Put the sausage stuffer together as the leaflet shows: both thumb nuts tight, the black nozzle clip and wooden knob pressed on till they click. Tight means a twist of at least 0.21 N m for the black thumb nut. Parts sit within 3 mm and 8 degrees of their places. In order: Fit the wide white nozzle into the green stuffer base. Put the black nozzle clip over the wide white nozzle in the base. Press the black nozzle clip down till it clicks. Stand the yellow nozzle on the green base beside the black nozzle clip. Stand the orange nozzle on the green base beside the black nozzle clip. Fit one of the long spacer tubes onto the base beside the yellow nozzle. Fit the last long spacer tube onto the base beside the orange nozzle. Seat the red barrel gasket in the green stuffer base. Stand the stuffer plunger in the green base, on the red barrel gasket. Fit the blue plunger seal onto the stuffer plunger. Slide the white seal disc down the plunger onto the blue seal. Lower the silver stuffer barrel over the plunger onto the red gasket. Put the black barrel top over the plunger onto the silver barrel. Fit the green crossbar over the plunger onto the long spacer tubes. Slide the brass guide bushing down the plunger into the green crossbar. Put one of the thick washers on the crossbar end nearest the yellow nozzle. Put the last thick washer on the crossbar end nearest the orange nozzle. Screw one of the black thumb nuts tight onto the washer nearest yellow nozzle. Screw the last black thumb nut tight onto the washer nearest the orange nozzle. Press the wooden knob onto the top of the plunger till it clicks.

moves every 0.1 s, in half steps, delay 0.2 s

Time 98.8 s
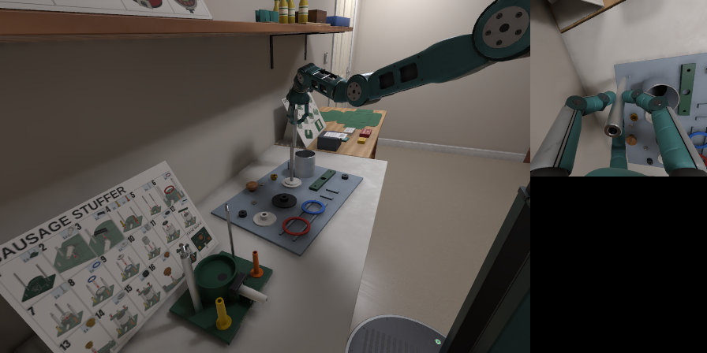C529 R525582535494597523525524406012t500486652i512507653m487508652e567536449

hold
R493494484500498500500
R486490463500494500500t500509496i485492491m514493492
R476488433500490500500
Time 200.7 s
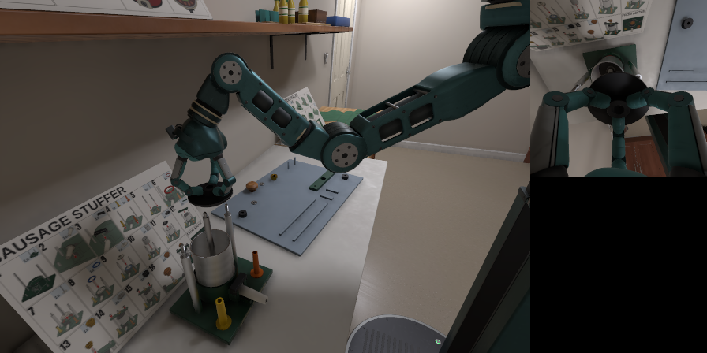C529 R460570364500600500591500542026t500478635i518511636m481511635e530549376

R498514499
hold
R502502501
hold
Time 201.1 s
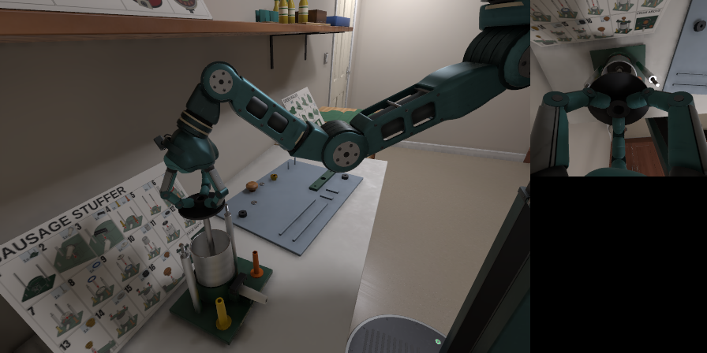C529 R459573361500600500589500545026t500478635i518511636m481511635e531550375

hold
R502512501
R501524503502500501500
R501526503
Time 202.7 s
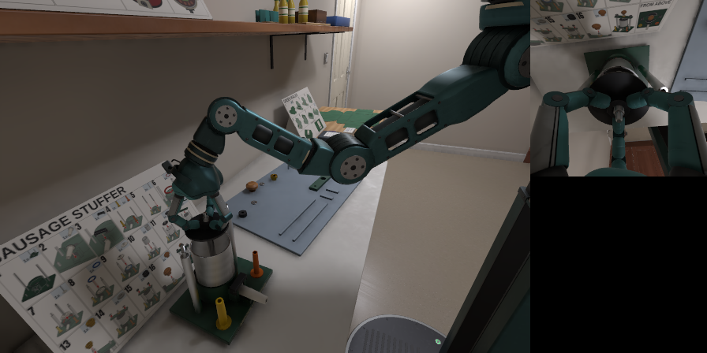C529 R459590362500600501589500545026t500478635i518511636m481511635e536558375

R500524500i491494494m508494494
R502520501i491494494m508494494
R500514500i491494494m508494494
R500510500i492494494m508494494
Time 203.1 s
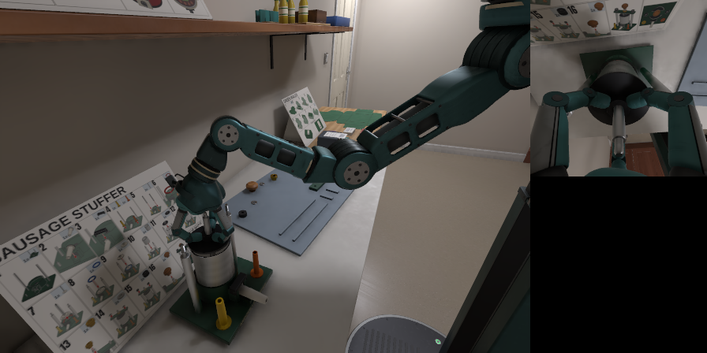C529 R459597362499600501589500545026t500478635i518511636m481511635e537561376

Ri492494494m508494494
Ri492493495m508494495
Ri492493495m508494495
R502500501i492493495m508494495
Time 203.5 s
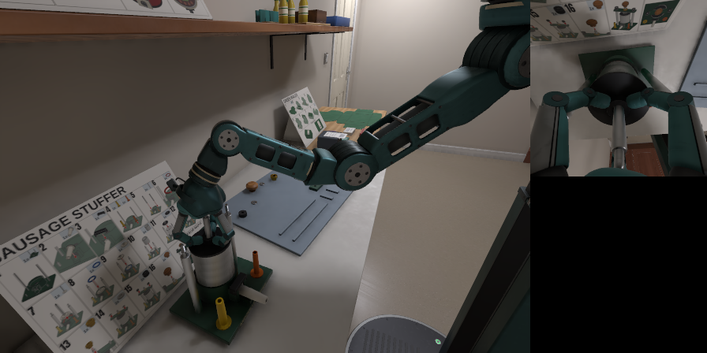C529 R459598362499600501589500545026t500478635i518511636m481511635e537561376

Rt500504498i494495496m506495496
Rt500501500i498498499m502498499
Rt500499500i501500500m499500500
Rt500499500
Rt500498500i501501500m499501500
Rt500498500i502501500m498501500
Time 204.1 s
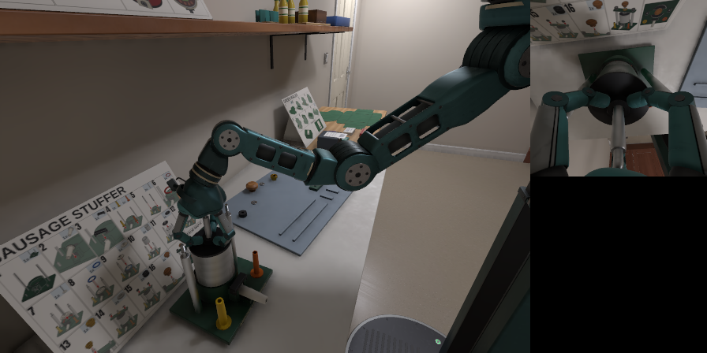C529 R459598362499600501589500545030t500477636i520511636m479512636e538561376

Rt500494501i505503500m495503500
Rt500495500i505503500
hold
Rt500499500
R500498500
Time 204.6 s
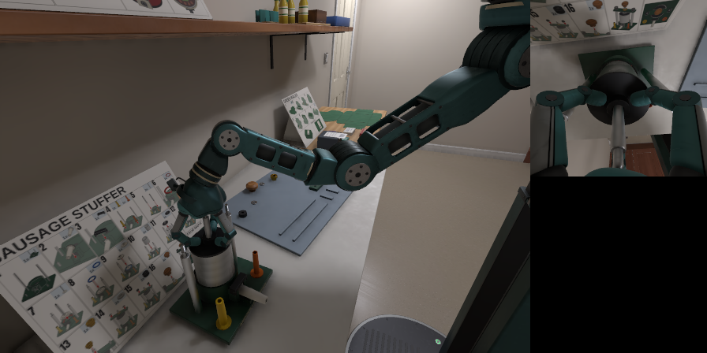C529 R459598362499600501589500545041t500471636i525514636m475515636e538561376

R500482500
R500464500
R500446500m500500501
R500436500
R500430500
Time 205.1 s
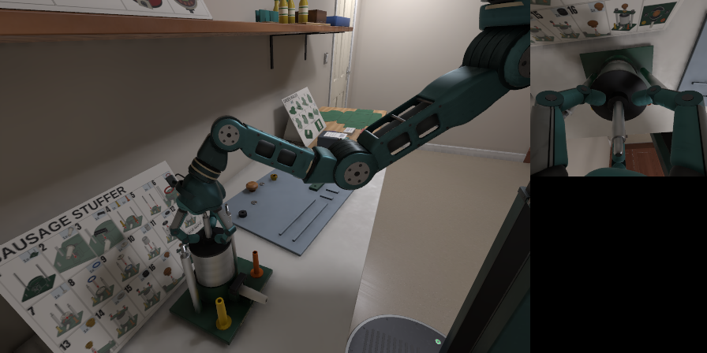C529 R459593362499600501589500545042t500471636i525515636m474515636e536559375

R500434500
R500446500
R500462500
R500480500
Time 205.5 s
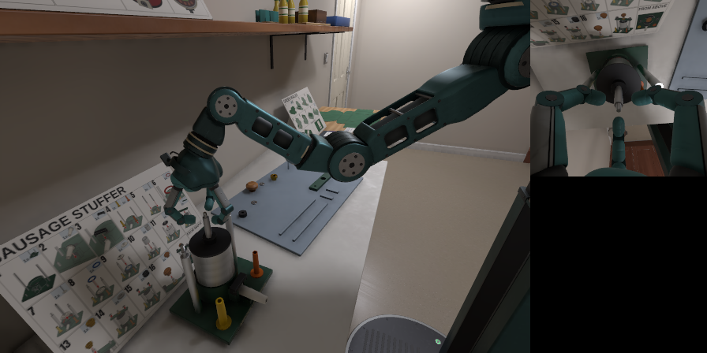C529 R459580362499600500589501545042t500471636i525515636m474515637e533553375

hold
hold
Rt500499500
Rt500493506i506503506m495503506
Rt500479513i520512515m480511514
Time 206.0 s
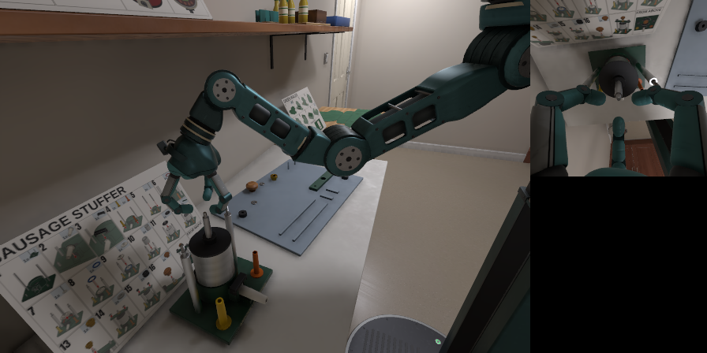C529 R459576362499600500589500545042t500471636i525515636m474515637e532552375

Rt500462517i532519517m468518516
Rt500454510i537521510m463521510
Rt500467503i526515503m474515503
Rt500482498i518510498m482510498
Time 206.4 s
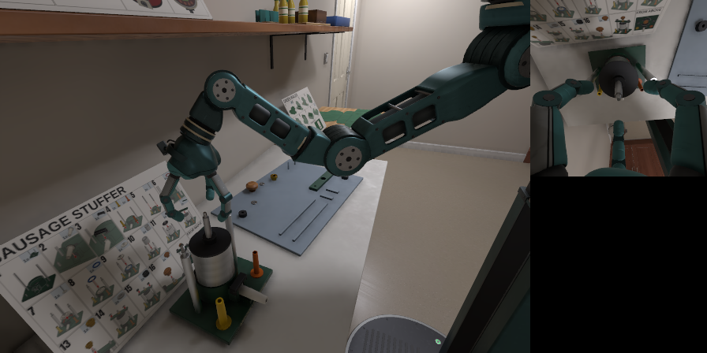C529 R459576362499600500589500545112t500434654i555532654m445532654e532552375

Rm491505499
Ri505503499m495503499
Rt500499500
hold
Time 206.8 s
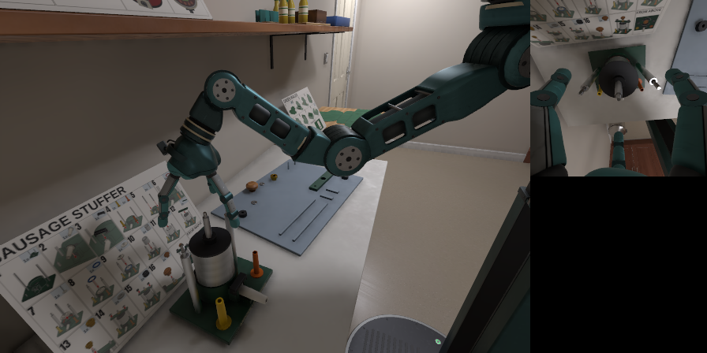C529 R459576362499600500589500545148t500416652i573542652m427542653e532552375

R501502503t500506500i497498500m503498500
R506506520500504500500t500513500i492495500m507496500
R513514546500510500500t500512500i489494500m510494500
R523522573500516500500t500509500i490494500m510494500
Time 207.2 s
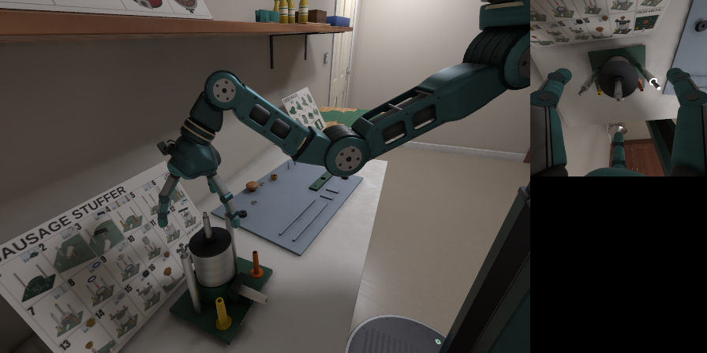C529 R459577363499600501590500544143t500422653i570540653m430540653e532553376

R531526590500518500500t500505500i490494500m510494500
R539530600500520500500t500504500i490494500m510494500
R541530601500520500500t500504500i490494500m510494500
R543530600500520500500t500506500i490494500m510494500
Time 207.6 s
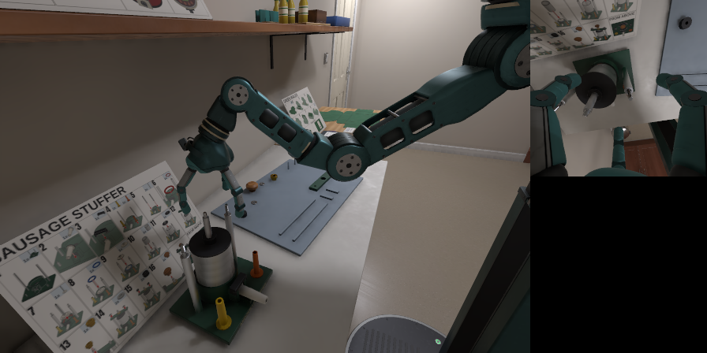C529 R465582380499600500595501532116t500432653i557533653m443533653e537561384

R547530598500520500500t500507500i490494500m510494500
R550530597501522498500t500508500i490494500m510494500
R553528597499522497500t500508500i490494500m510494500
R554528595499522497500t500509500i490494500m510494500
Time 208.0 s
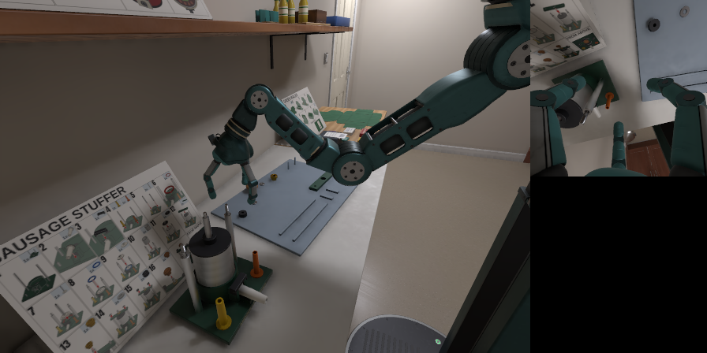C529 R475588401499600500598501518093t500440653i545526653m455526653e545570394

R556528594500522500500t500509500i496497500m504497500
R557526593500522500500t500508500i496498500m505497500
R560526592501522498500t500511500
R562526589501522498500t500503499i494496499m506496499
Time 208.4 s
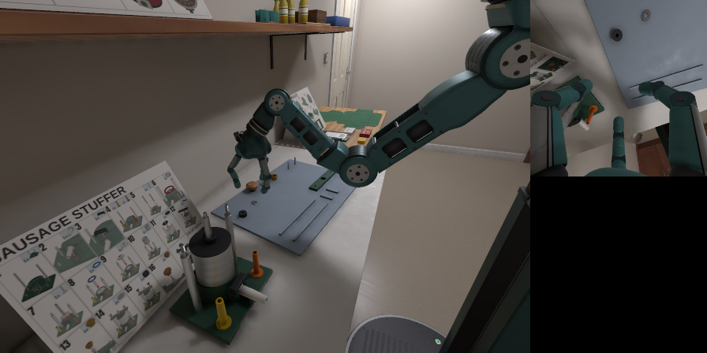C529 R487594421499600500600501502073t500451653i537521653m463521653e554576402

R565526588501522498500t500513497i481489494m518489494
R565524588500520500500t500504500i499500500m499500500
R568524587500520500500i505503501
R569524586501522498500
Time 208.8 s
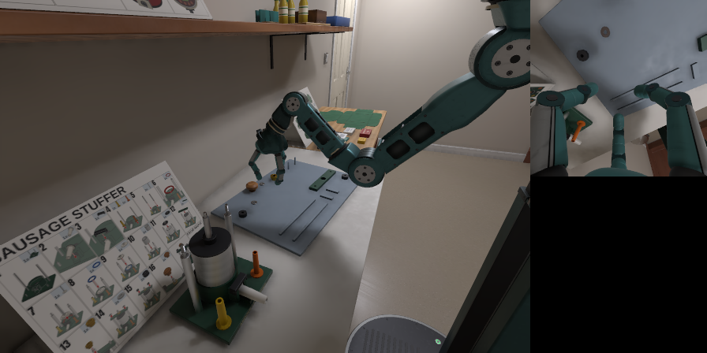C529 R500599439499600500599500486047t500462651i525514650m475515650e563580409

R571526582501522498500i505503501
R574526582501522498500
R575524580500522500500
R576524578502520501500
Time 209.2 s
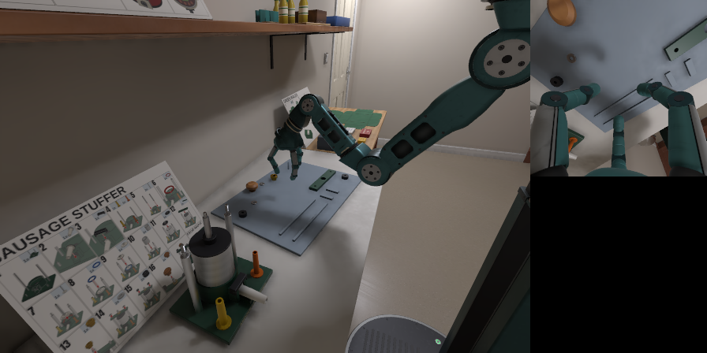C529 R515604457500600499596500471063t500460653i535520652m465520653e572583414

R579524578503520499500
R580526576501520498500
R578526575501520498500
R580528572500520500500
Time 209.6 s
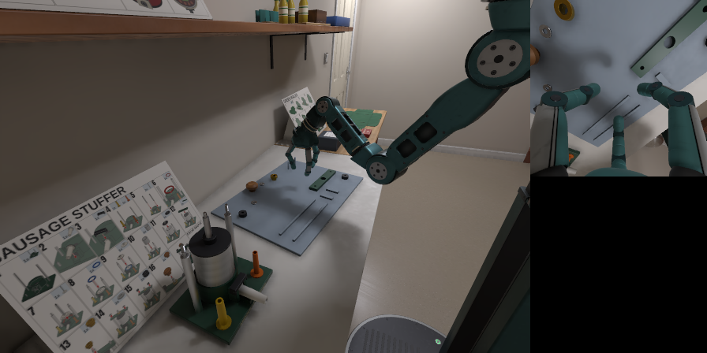C529 R531609473500600500590500457064t500460653i535520652m465520653e581584419

R581530570500520500500
R575534561501518498500
R564538549501516498500
R539536529503512499500
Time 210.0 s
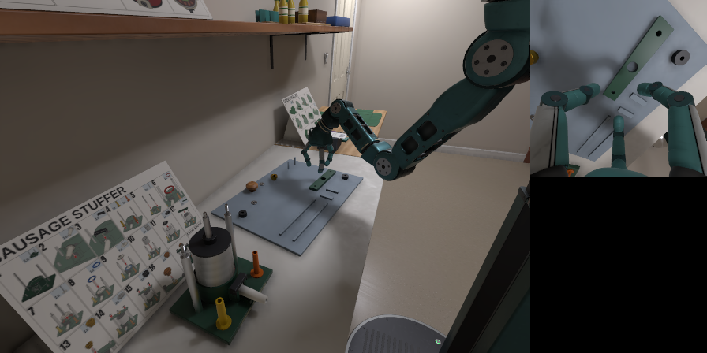C529 R547616487500600499583500445064t500460653i535520652m465520653e588584423

R516532512
R502524501500502500500
R500516500
hold
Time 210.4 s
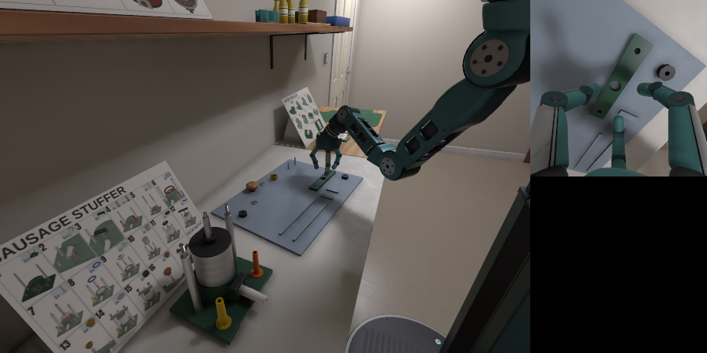C529 R553623491500600500580500440064t500460653i535520652m465520653e591585423

R500502500
hold
hold
R501520498503500499500
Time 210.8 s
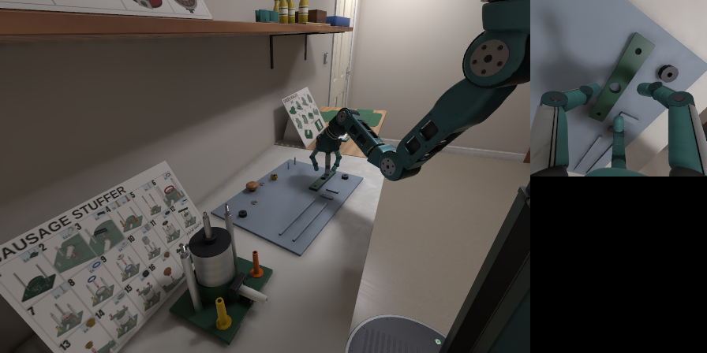C529 R553624491500600499580500440064t500460653i535520652m465520653e591585423

R503540499
R503546499
R500534500
R500524500
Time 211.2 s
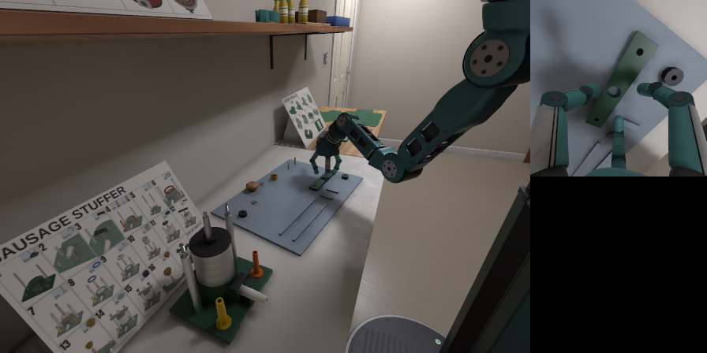C529 R553630491500600501580500440064t500460653i535520652m465520653e591586421

R500516500
R500508500
hold
hold
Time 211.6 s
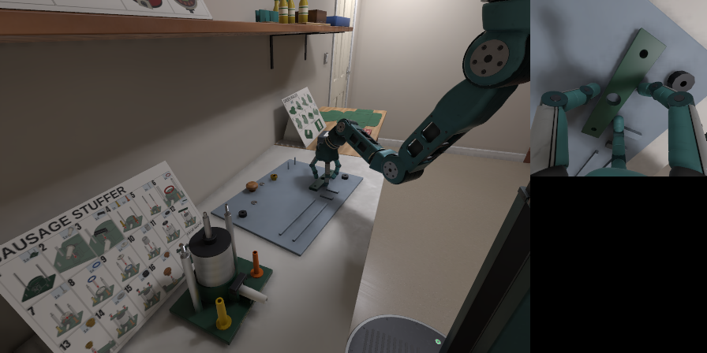C529 R553633491500600501580500440064t500460653i535520652m465520652e592587420

Rt500505500i496497500m504498500
hold
Rt500505500
Rt500505500i496497500m504498500
Rt500505500i496498500m504498500
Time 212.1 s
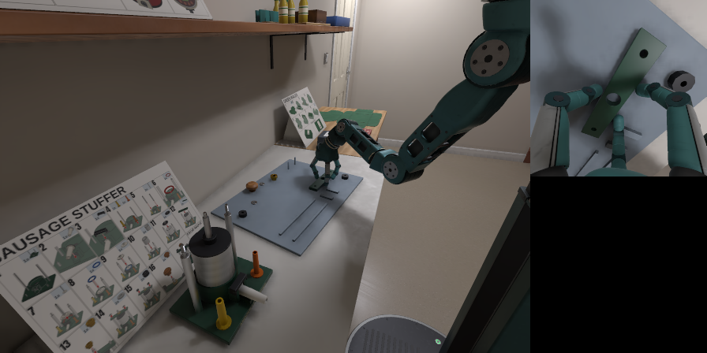C529 R553633491500600500580500440056t500465653i531518652m468519652e592587420

Rt500501500i496498500m504498500
Ri500500499m504498500
Ri501500500m504497500
Rm504497500
Rm505497500
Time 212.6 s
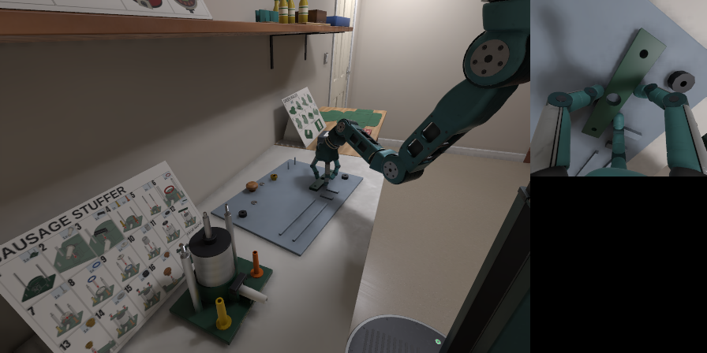C529 R553633491500600500580500440051t500466653i530517653m472516653e592587420

hold
Rm505497500
Rt500502499i499499499m502499499
Rt500507498i492496498m508496497
Rt500513496i486492495m514492494
Rt500515495i484491494m518490493
Rt500515495m515491494
Ri490494496m513492494
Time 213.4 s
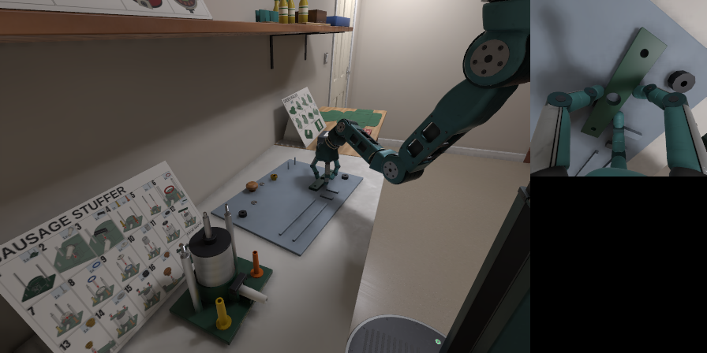C529 R553633491500600500580500440044t500467652i525515651m476514652e592587420

Ri492495497m511493495
Ri492494497m511492495
Ri492494497m510492495
R500488500i493494497m510492495
R500468500501500498500i493493497m510491495
R497454498506492494500i493493497m509491495
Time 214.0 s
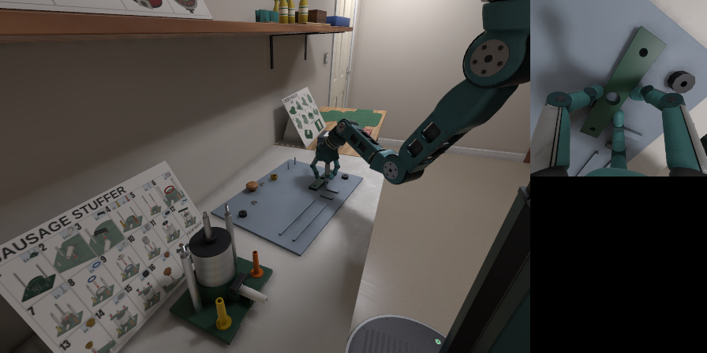C529 R553633491500600501580500440041t500466653i523513651m478513651e592587420

R494458491511480490500i493493497m509491495
R489468484516472486500i493493497m509490496
R485474479518468483500i494492497m509490496
R483476475518468483500i494492497m508490496
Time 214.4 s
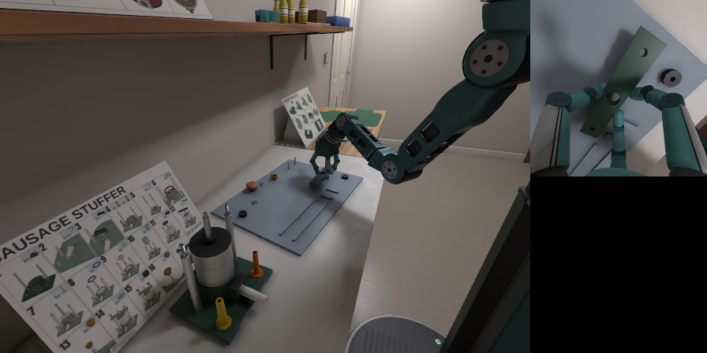C529 R552626490505600506585499448041t500466653i523513651m478513651e590587419

R481476474517468485500i494492497m508489495
R480478471517468485500i494491497m508489495
R480480471517468485500i494491497m508489495
R480482468517468485500i495491497m508489495
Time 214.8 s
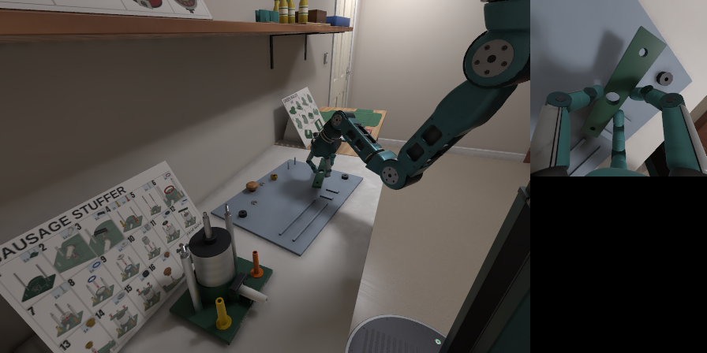C529 R549621486513597521595494468041t500466653i523513651m478513651e588589414

R480482468518468486500i495491497m507489495
R480482468518468486500i495491497m507489496
R480484468518468486500i495491497m507488496
R480484468517468485500i496491497m506488496
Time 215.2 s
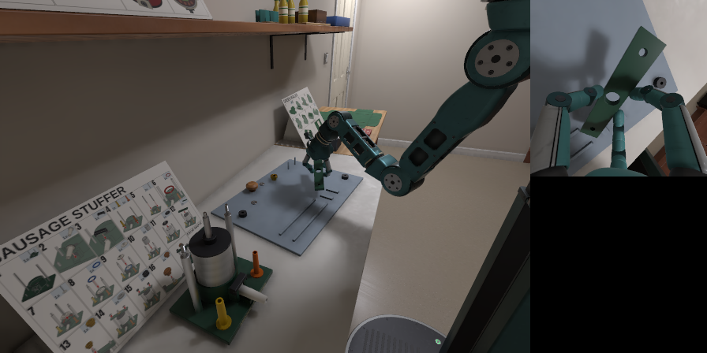C529 R545617480517591537599486490041t500466653i523513651m478513651e588591408

R480484468517468485500i496491497m506488495
R480484468518468486500i496491497m506488495
R481486467518468486500i497491498m506488496
R482486468518468486500i497491497m506488496
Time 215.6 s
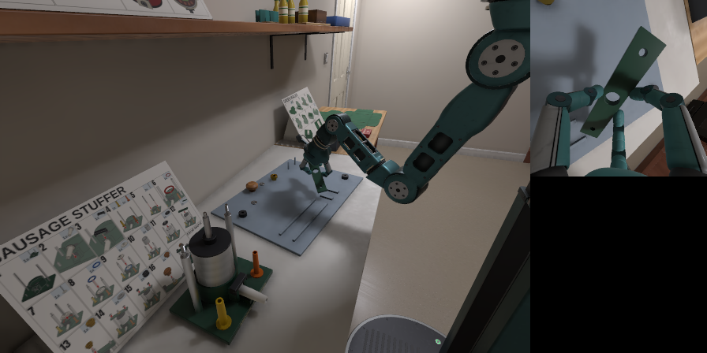C529 R541613474516584553596475510041t500466653i523513651m478513651e588593402

R481486469517470487500i497490497m505488496
R481488469517468487500i497490497m505488496
R481488469517468487500t500516494i497490497m505488496
R481488469517468485500i498490497m505488496
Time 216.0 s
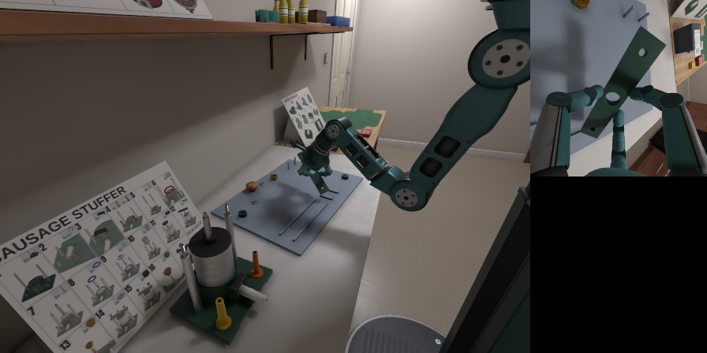C529 R536610468510574566589464527041t500466653i523513650m478513651e590594396

R481486469518468486500i498490497m505488496
R481488469517468487500i498490498m505488497
R481488469517468487500i498490498m505488496
R481488469517468487500i498490498m505488496
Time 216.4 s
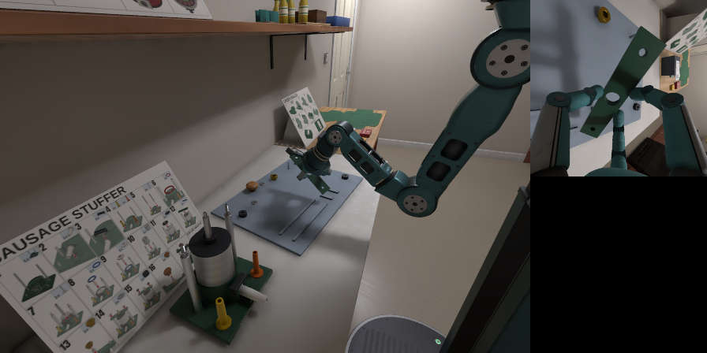C529 R532608462500564577576450541041t500466652i523513650m478513651e593595392

R483488471518468486500i498490498m506488496
R483488471518468486500i498490498m505488497
R483488471517468487500i498490498m505488497
R482490472517466487500i498490498m505488496
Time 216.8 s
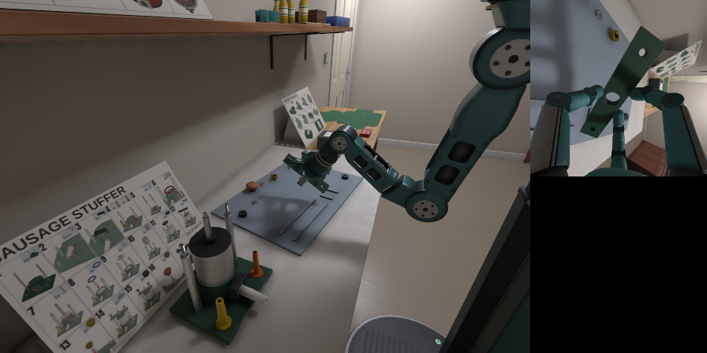C529 R528605456487554583560437550041t500466652i523514650m478513651e596596388

R482490472519466488500i498490498m506488496
R483490471519468488500i498490498m506488496
R483488471517468487500i498490498m506488496
R484488473517468487500i498490498m505488496
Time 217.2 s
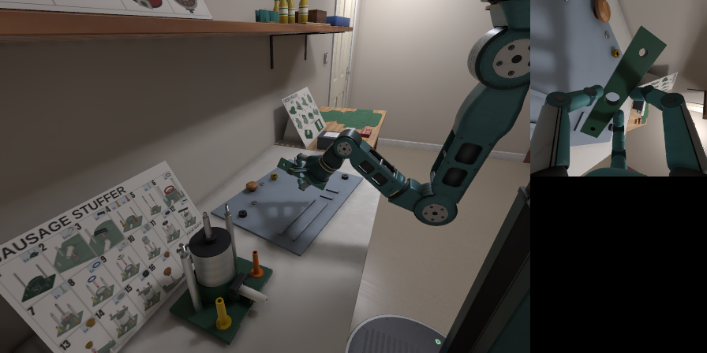C529 R524603450471545585541426553041t500466652i523514650m478513651e600597386

R484488473519468488500t500517494i498490498m505488496
R484490473519468488500i498490498m506488496
R484490473519466488500i498490498m505488496
R484488473517466487500i498490498m505488496
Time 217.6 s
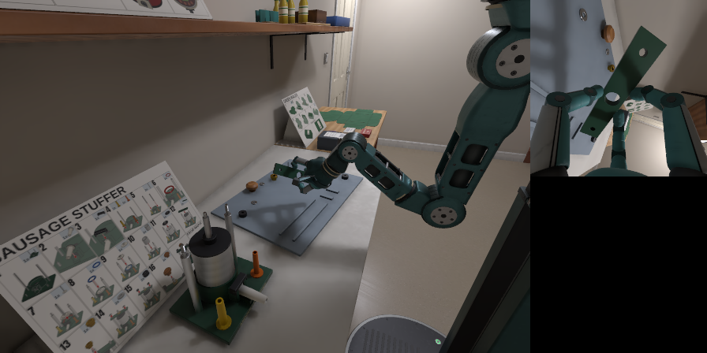C529 R520600444456537582522416550041t500466652i523514650m478513651e603597384

R482488472517468487500i498490498m505488496
R482488472519468488500i498490498m505488496
R483490475519468488500i498490498m505488496
R483490475519468488500i498490498m505488496
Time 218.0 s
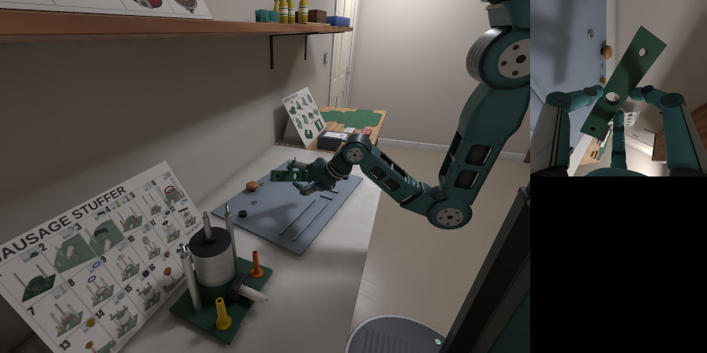C529 R516598438440531574503409541041t500466652i523514650m478513651e604597383

R484488473519468488500i498490498m505488496
R484488473519466488500i498490498m505488496
R483488475519466488500i498490498m505488496
R483488475519468488500i498490498m505488496
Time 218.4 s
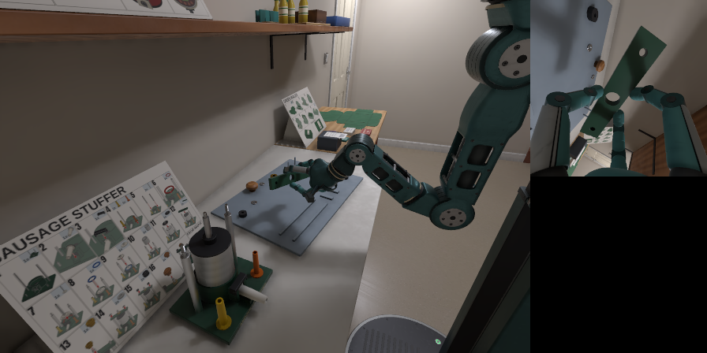C529 R512596432426528562487405527041t500466652i523514650m478513651e605597383

R481488474519468488500i498490498m505488496
R481488474519468488500i498490498m505489496
R481488474519468488500i498490498m505489496
R481488474519466488500i498490498m505489496
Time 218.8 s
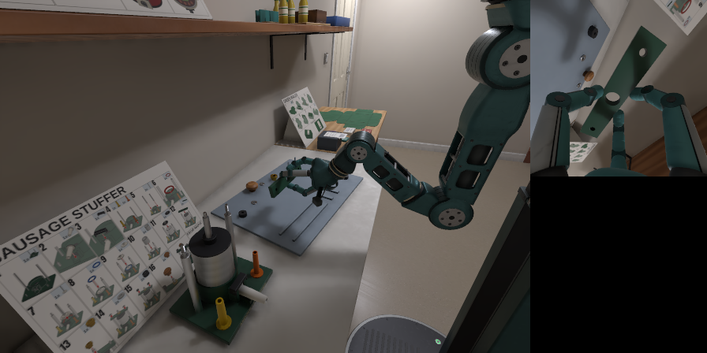C529 R507593426416527547474404508041t500466652i523514650m478513651e603597383

R483488475518466490500i498490498m505489496
R483486475518468490500i498490498m505489496
R481486474519468488500i498490498m505489497
R481486474519468488500i498490498m505489497
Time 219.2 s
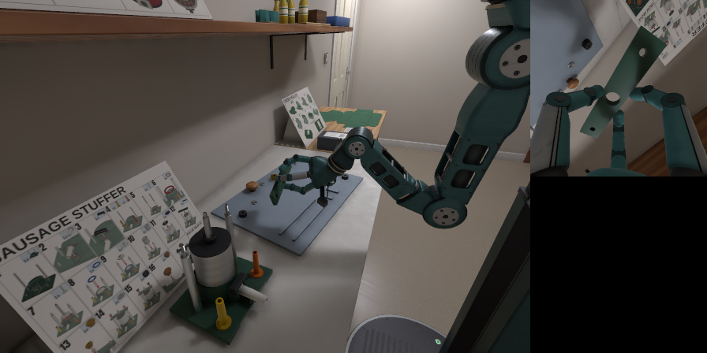C529 R503591420409529529467406488041t500466652i523514650m478513651e600597385

R481488474519468488500i498490498m505489497
R481488474519468488500i498490498m506489496
R481486474519466488500i498490498m506489496
R480486476519466488500i498490498m506489496
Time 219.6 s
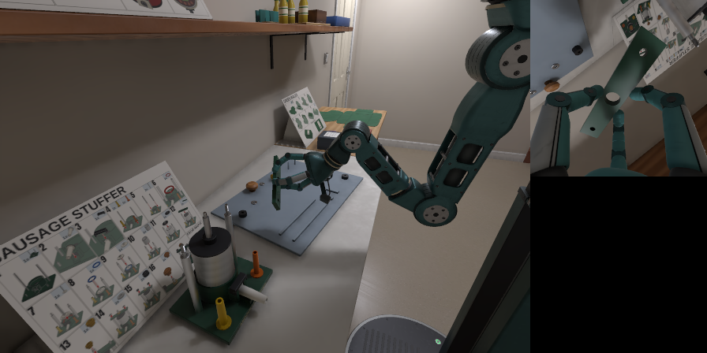C529 R499589414407534512464413467041t500466652i523514650m478513651e594596386

R478486475521468489500i498490498m505489496
R479488473521468489500i498490498m505489496
R479486473518468490500i498490498m505489497
R479486473518468490500i498490498m505489497
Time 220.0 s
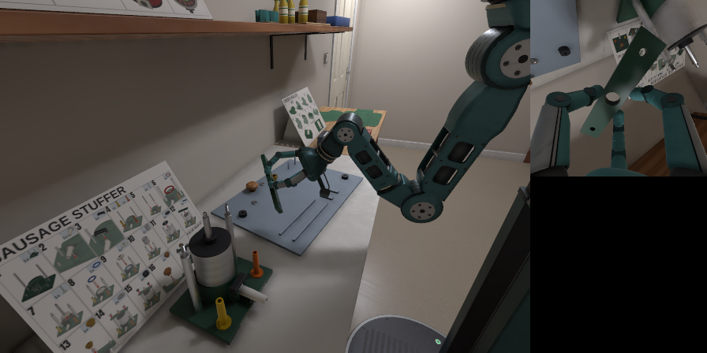C529 R495586409409541495467422447041t500466652i523514650m478513651e586594388

R479486473521468489500i498490498m505489497
R479486473521468489500i498490498m506489496
R479484473521468489500i498490498m506489496
R478484472521466489500i498490498m506489496
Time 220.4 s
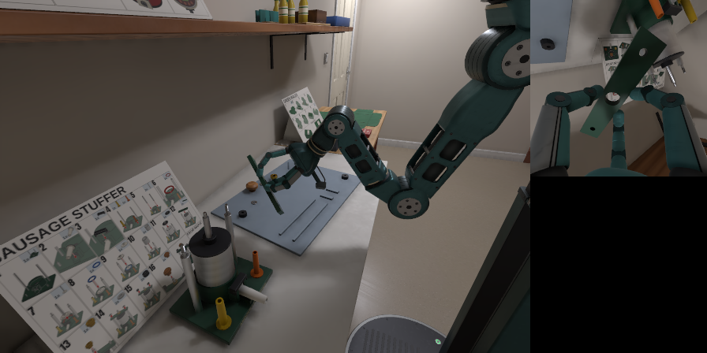C529 R491584402415550481476433430041t500466652i524514650m478513651e577592390

R477484473520466491500i498490498m505489496
R474482474520468494500i498490498m505489496
R474482474521468492500i498490498m505489496
R475482472521468492500i498490498m505489497
